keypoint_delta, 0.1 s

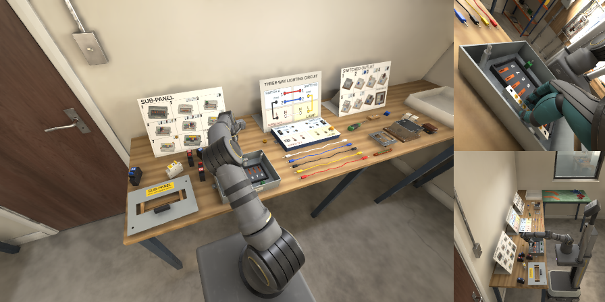R 51 630 510, -2 100 8, 43 8 -90, 9, tips 14 29 104, 18 51 106, 4 50 105. Base. Camera 682, 0 74 68, 100 0 0

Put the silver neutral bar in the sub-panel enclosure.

R503504492493496517496501509t500500500i500501500m500502500 B500500500
